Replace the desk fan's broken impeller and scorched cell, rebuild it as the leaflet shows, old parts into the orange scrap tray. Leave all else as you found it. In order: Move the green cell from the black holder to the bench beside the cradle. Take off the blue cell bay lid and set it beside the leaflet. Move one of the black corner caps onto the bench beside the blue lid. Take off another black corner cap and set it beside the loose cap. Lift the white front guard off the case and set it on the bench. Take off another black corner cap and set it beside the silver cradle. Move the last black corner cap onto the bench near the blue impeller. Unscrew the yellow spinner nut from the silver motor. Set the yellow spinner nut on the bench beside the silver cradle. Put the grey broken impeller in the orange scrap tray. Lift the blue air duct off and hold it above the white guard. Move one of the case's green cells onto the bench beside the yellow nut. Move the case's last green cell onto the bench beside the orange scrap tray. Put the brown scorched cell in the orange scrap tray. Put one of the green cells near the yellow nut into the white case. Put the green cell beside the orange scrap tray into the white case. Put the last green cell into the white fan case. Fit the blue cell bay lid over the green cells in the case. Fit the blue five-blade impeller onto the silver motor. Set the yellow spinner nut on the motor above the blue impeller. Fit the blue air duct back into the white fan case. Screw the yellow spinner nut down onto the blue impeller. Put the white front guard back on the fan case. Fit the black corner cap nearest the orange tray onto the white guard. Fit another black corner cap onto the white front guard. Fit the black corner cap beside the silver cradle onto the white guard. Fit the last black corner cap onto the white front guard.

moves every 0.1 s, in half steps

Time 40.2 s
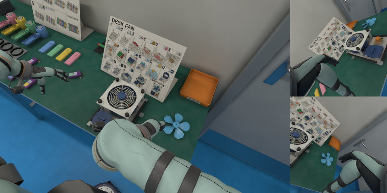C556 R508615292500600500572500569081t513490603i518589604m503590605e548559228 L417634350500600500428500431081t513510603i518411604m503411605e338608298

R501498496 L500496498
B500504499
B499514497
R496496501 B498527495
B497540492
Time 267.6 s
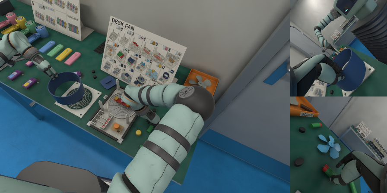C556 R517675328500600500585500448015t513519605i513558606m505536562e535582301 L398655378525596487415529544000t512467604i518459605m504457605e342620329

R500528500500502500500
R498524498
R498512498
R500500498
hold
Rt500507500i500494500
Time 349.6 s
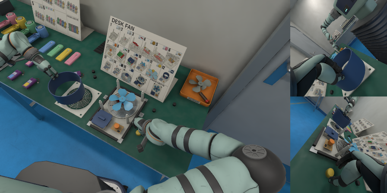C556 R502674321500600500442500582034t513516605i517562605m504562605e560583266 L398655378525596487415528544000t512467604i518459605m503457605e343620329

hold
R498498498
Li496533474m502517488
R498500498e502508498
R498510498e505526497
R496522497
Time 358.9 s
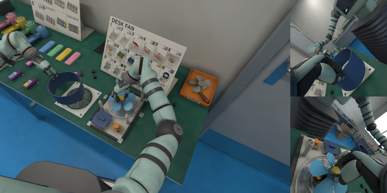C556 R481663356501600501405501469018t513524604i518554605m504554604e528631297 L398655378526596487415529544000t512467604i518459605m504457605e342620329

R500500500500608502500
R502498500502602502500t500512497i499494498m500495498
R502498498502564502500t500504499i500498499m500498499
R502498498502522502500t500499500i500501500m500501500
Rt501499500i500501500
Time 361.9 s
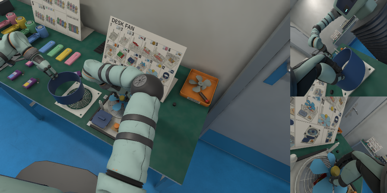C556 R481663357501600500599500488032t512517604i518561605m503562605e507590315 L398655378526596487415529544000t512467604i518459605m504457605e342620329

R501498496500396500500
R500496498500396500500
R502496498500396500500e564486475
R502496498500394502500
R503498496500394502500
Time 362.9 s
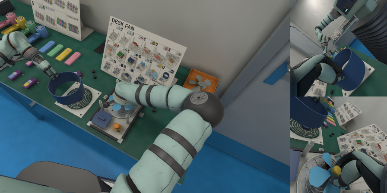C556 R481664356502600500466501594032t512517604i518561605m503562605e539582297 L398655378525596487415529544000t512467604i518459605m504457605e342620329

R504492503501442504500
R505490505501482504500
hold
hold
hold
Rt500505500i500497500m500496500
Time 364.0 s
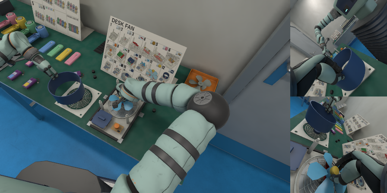C556 R481662357500600500451500587022t513522605i518558605m503556605e540579295 L398655378525596487415529544000t512467604i518459605m504457605e342620329

Ri500501500m500495500
Rt500504499i500499500m501500500
Rt501511498i500496499m500499499
Rt501516496i500491498m500497498
Rt501512497i500494498m500496498
Rt501511497i500493498m500495498
Rt501511497i499492498
Rt501512497
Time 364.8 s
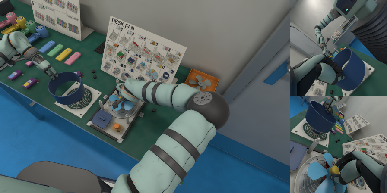C556 R481663357500600500451500587019t512524604i518556605m503553605e541579295 L398655378525596487415529544000t512467604i518459605m504457605e342620329

hold
hold
Rt502513496
Rt502514496i500492498
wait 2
R499496496498544500500t502515496i499491498
R499496496498590500500i499491497m501495498
R498496498502606500500t502515495i499490497
R498494500502608500500e443502546
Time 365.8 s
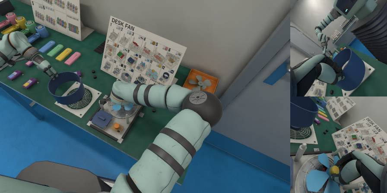C556 R481663357500600499502501600018t512524604i517556605m503553605e537583299 L398655378525596487415528544000t512467604i518459605m504457605e342620329

R498494498502608500500t502516495i500490497
R498496498500608498500
R500494498500608498500
R500494498500608498500
R500494498500608498500
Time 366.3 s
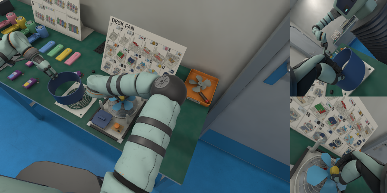C556 R481663357499600500581501559018t512524604i518555605m504553605e518584311 L398655378525596487415529544000t512467604i518459605m504457605e342620329

R500494498500608498500
R502494498500608500500
R502494498500608500500e453538516
R502494498500608500500
R502494498500608500500t505517495
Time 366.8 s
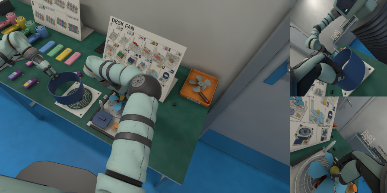C556 R481663357500600500593500462018t511524604i518555605m504553605e505591316 L398655378525596487415529544000t512467604i518459605m504457605e342620329

R502494498500608500500
R503494496500608500500
R503494496500608500500
R503496496500606500500
R503496496500606500500e538550487
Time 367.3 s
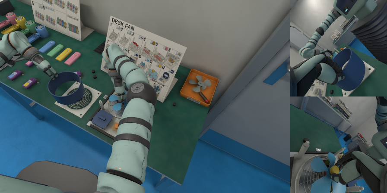C556 R481663357500600500507500400018t513524604i518556605m504553605e504601316 L398655378526596487415529544000t512467604i518459605m504457605e342620329

R503494494500608500500
R503496494500608502500
R503496494500608502500
R503494494500608502500
R501494494500610502500e557586438
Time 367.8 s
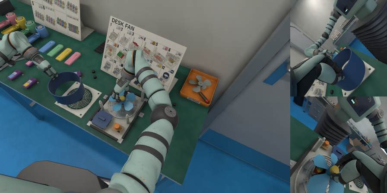C556 R481663357501600500419501441018t514524605i518556605m504553605e524619305 L398655378526596487415529544000t512467604i518459605m504457605e342620329

R501494496500610502500
R503496496502608502500m500496499
R501496496502608502500e516582434
R501494496500600502500t501512496i499492498m500497499
R498494498500562502500t500504499i500497499m500499499
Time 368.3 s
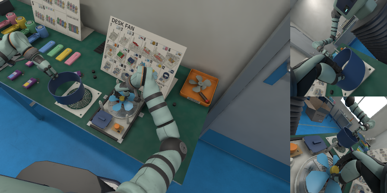C556 R481663357501600500404501529018t514524605i518556605m503553605e531640287 L398655378525596487415529544000t512467604i518459605m504457605e342620329

R498494498502522502500t500499500i500501500m500501500
Rt501499500m500501500
Rt501499500i500502500m500502500
R501494496500500500500t501498500i500502500m500502500
Rt500495500i500506500m500506500
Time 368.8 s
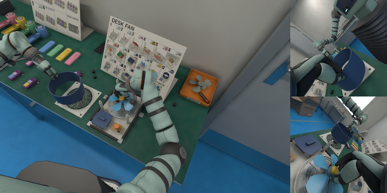C556 R481662357500600500411500546023t514521605i518559605m503555605e531642285 L398655378525596487415529544000t512467604i518459605m504457605e342620329

hold
R500498498i500503500m500505500
Rt499499500i500499500
R500498498500492500500
R500498498500454500500
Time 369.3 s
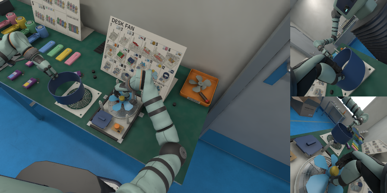C556 R481662357500600500411500545033t513517605i518562605m503561605e531642286 L398655378525596487415529544000t512467604i518459605m504457605e342620329

R500498498500416500500
R500496498500398500500e482428566
R500494498500394500500
R498494498500394500500
R498494498500394500500
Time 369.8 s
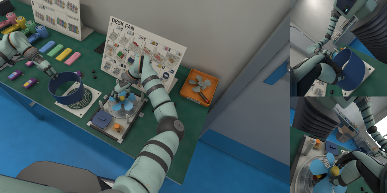C556 R481663357500600500411500455032t513517605i518561605m503562605e526622302 L398655378525596487415528544000t512467604i518459605m504457605e342620329

R500494498502394500500
R500494498502394498500
R501496496502392498500
R501496496500392498500
R501496496500392498500
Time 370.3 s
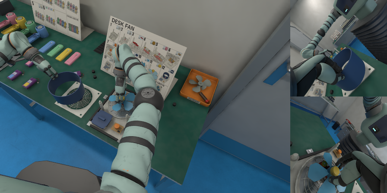C556 R481663357499600500481500402032t513517605i518561605m503562605e507603315 L398655378525596487415529544000t512467604i518459605m504457605e342620329

R501496496502392498500
R501498494502392498500e479470507
R501498494500392498500
R501498494500394498500
R503498496500394498500
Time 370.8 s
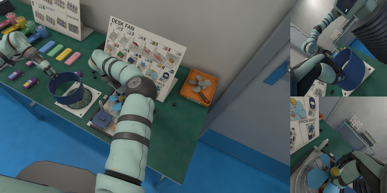C556 R481662357500600500581500441032t513517605i518561605m503562605e504592316 L398655378526596487415529544000t512467604i518459605m504457605e342620329

R502498498500394500500e529472492
R500496498500396500500
R501496496502396500500
R501498496502394500500
R500498498500394500500e562486475
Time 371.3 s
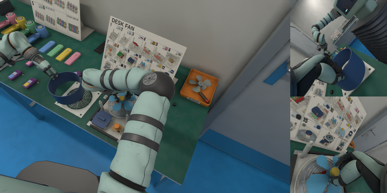C556 R481662357500600500592500538032t513517605i518561605m503562605e515583312 L398655378526596487415529544000t512467604i518459605m504457605e342620329

R503496496500396500500
R503496496500396502500
R502498498500396502500
R502498498500396502500
R502498498500394502500
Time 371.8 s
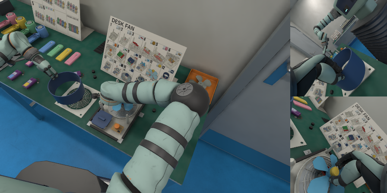C556 R481662357501600500516500599032t513517605i518561605m503562605e534581301 L398655378526596487415529544000t512467604i518459605m504457605e342620329

R504498499500394502500
R504498499500404502500
R504496503501442504500
hold
R502498500500498502500
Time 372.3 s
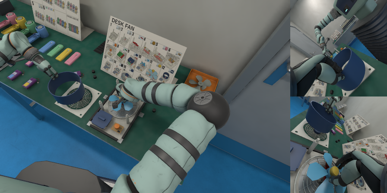C556 R481662357500600501451500587032t513517605i518561605m503562605e540579295 L398655378525596487415529544000t512467604i518459605m504457605e342620329

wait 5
R500498498
hold
hold
Rt500504500i500497500m500497500
Rt500506500i500495500m500495500
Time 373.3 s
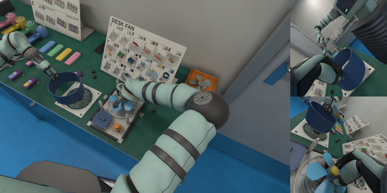C556 R481663357500600500451500587029t513519605i518560605m503560605e541579295 L398655378525596487415529544000t512467604i518459605m504457605e342620329

Rt500506500
Rt500506500i500495500m500495500
Rt500500499i500495500m500495500
Ri499500500m500495500
Rm500495500
Rm500495500
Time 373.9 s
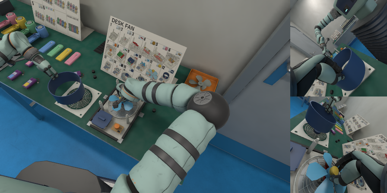C556 R481663357500600500451500587022t512520604i517557605m503552605e540579295 L398655378525596487415529544000t512467604i518459605m504457605e342620329

Ri500498500m500500499
Rt501507499i500495499m500499499
Rt501508499i500494499
Rt501509498i500494498m500497499
Rt501510498i500493498
Rm500496499
Rt501511498i500492498
hold
Rt501511497
hold
hold
hold
R499494496
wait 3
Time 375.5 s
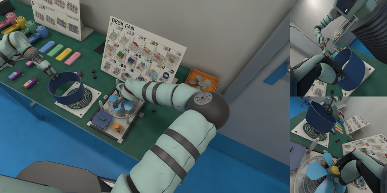C556 R481663357500600500451500587018t512523604i518555605m503551605e541579295 L398655378525596487415529544000t512467604i518459605m504457605e342620329

R499496496498544500500
R499496496498590500500
R498496498502606500500t502512497i499491497m501496498
R496494497502608498500t503514496i499490497m501495498
R496494497500608498500t503516496i499489497
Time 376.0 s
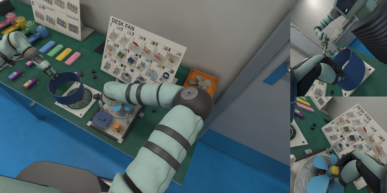C556 R481663357499600499532501595017t512523604i518554605m503551605e534583301 L398655378525596487415528544000t512467604i518459605m504457605e342620329

R498494500500608498500
R498494498500608498500
R498494498500608498500t504516495
R498494498500608498500
R500494498500608498500
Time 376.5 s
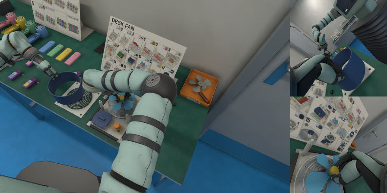C556 R481663357500600500597500523017t512523604i518554605m504551605e515585312 L398655378525596487415529544000t512467604i518459605m504457605e342620329

R500494498500608500500
R500494498502608500500
R502494498500608500500
R502494498500608500500
R502494498500608500500e477544505
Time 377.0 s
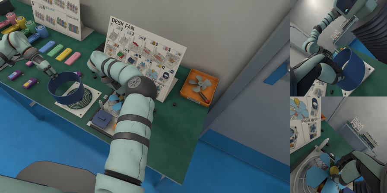C556 R481663357500600500570500429017t512523604i518554605m504551605e503593316 L398655378526596487415529544000t512467604i518459605m504457605e342620329

R502494498500608500500
R504496499500608500500
R504494499502608500500
R505496497502608500500
R505496497500608500500t505515495i499488496
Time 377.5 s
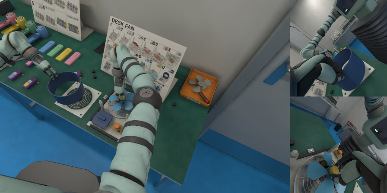C556 R481663357500600501476501403017t512523604i518555606m504551605e508604315 L398655378526596487415529544000t512467604i518459605m504457605e342620329

R505496497500608500500e567564467
R503494494500608502500
R503494494500608502500
R505494495500608502500
R505496495500608502500e542588431
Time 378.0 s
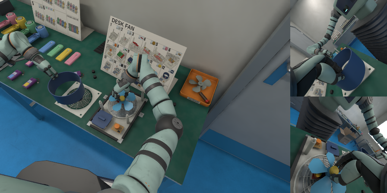C556 R481663357501600500405501469017t513523604i518554605m504550605e526624301 L398655378526596487415529544000t512467604i518459605m504457605e342620328

R503496494500610502500
R503496496500608502500
R503496496502600502500t502512497i499492498m500497499e504570442
R501494496502564502500t501504499i500497499m500499499
R501494496t500499500i500501500m500501500
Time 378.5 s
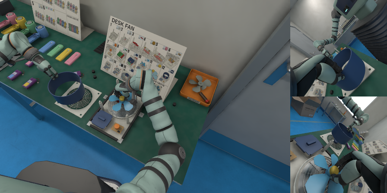C556 R481663357500600500410500544018t513523604i518555606m503551605e530643286 L398655378525596487415529544000t512467604i518459605m504457605e342620329

R501496496500504500500t500499500i500501500m500501500
Rt500498500i500501500m500502500
Rt501498500i500502500m500502500
Rt501494500i500505500m500507500
Rt500495500i500506499m500510499
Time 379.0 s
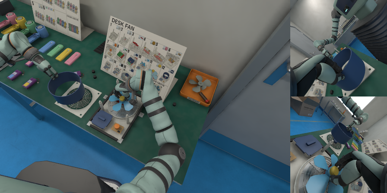C556 R481663357500600500411500546025t514519604i518559606m503555606e531643285 L398655378525596487415529544000t512467604i518459605m504457605e342620329

R500496498t499498500i500503499
Ri500501500m500504500
R500498498500492500500
R498498498500454500500m500499500
R498496498500414500500m500499500
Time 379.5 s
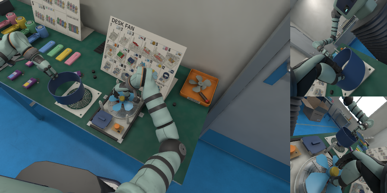C556 R481663357500600500405500532033t513517604i518562605m503563605e531640288 L398655378525596487415529544000t512467604i518459605m504457605e342620329

R500496498500398500500
R502496498500396500500
R500496498500394500500e453418572
R500494498502394500500
R498494498502394500500
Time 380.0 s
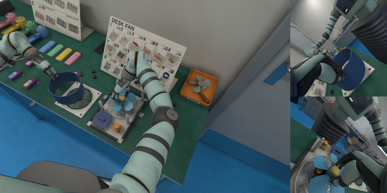C556 R481663357499600500422500438033t513517604i518562606m503562605e523618306 L398655378525596487415528544000t512467604i518459605m504457605e342620329

R498494498500394498500
R501494496500394498500
R501496496502392498500
R501498496502392498500
R501498496500392498500
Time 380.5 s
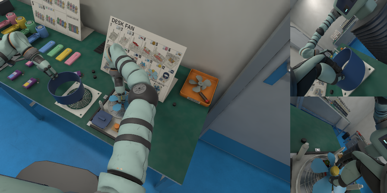C556 R481662357499600500511500401033t513517604i518562606m503562605e505601316 L398655378526596487415529544000t512467604i518459605m504457605e342620329

R501498494500392498500
R501498494500392498500e496470499
R501498494500394498500
R501498496500394500500
R501498496500394500500
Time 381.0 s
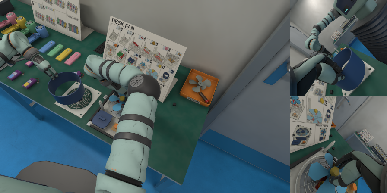C556 R481663357500600500595500468033t513517604i518562606m503562605e505591316 L398655378526596487415529544000t512467604i518459605m504457605e342620329

R500496498502394500500e538474489
R502496498502396500500
R503498496500396500500
R503498496500396500500
R500496498500396502500e571490468
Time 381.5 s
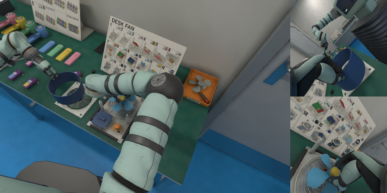C556 R481663357501600500577500564033t513517604i518562606m503562605e518583311 L398655378526596487415529544000t512467604i518459605m504457605e342620329

R500496498500396502500
R502496498500394502500
R502498498500394502500
R502498498500396502500
R504498499500396502500
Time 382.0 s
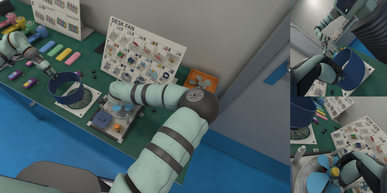C556 R481663356501600499486501599033t513517604i518562606m503562605e537582299 L398655378526596487415529544000t512467604i518459605m504457605e342620329

R504498499500402502500
R502496500501440504500
hold
R502496502
hold
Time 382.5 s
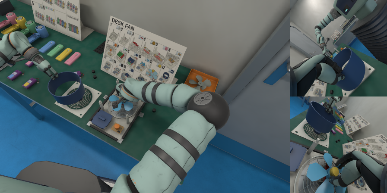C556 R481663357500600500451500587033t513517604i518562606m503562605e541580295 L398655378525596487415529544000t512467604i518459605m504457605e342620329

hold
R501498496500500500500
Rt500502500i500497500m500498500
Rt500504500i500494500m500495500
Rt500504500
Rt500504500i500494500m500495500
Rt500504500i500494500m500495500
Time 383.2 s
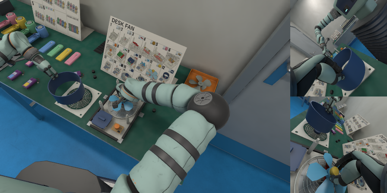C556 R481663357500600500451500587024t513520604i518556606m503557605e541580295 L398655378525596487415529544000t512467604i518459605m504457605e342620329

Rt500499500i500499500m500495500
Rm500495500
Rm500495500
Rt500507499i499493498m500499499
Rt501512497i499490497m500498498
Rt501509498i499492498
Rt501509498i500492498
R500496498t501510498i500491498m501497499
Rt501511498i500490497
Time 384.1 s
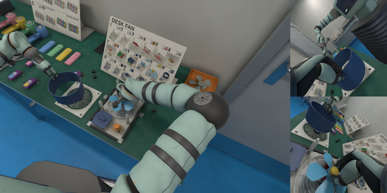C556 R481663357500600500451500587020t512521604i518554606m503552605e541580295 L398655378525596487415529544000t512467604i518459605m504457605e342620329

hold
R501498496500508500500
R501498496500544500500
R501496496500584500500t501512497
R500496498500604500500t502514497i499489497m500496499e460512537
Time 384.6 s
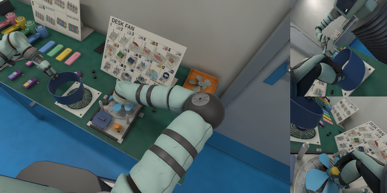C556 R481663357500600499492501600019t511522604i519554605m504553605e540583297 L398655378525596487415529544000t512467604i518459605m504457605e342620329

R498496498502608500500t503515496
R498496498502608498500t504516495i499488496m500495498
R500496498500608498500
R500496498500608498500
R498496498500608498500
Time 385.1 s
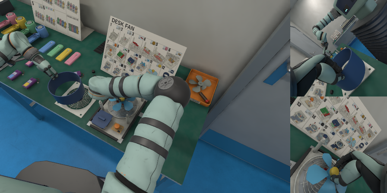C556 R481663357499600500574501567019t511521604i519553605m504552605e522583309 L398655378525596487415529544000t512467604i518459605m504457605e342620329

R498496498500608498500
R498494498500608500500
R501494496500608500500
R501496496498606500500e451540517
R498496498500606500500t505516496m500496499
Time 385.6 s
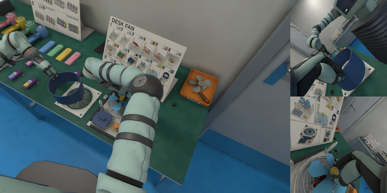C556 R481663357499600500592500462019t511522604i519553605m504552605e507590315 L398655378525596487415529544000t512467604i518459605m504457605e342620329

R500496498500606500500
R501496496500606500500
R501496496500606500500
R502496498500606500500
R503496496500606500500
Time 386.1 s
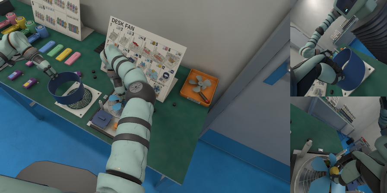C556 R481663357500600500516500401019t513522604i519554606m504553605e503600316 L398655378526596487415529544000t512467604i518459605m504457605e342620329

R503496496500606500500e540550486
R503496496500606500500
R505496495500606500500
R505496495502606500500
R503496496502606502500
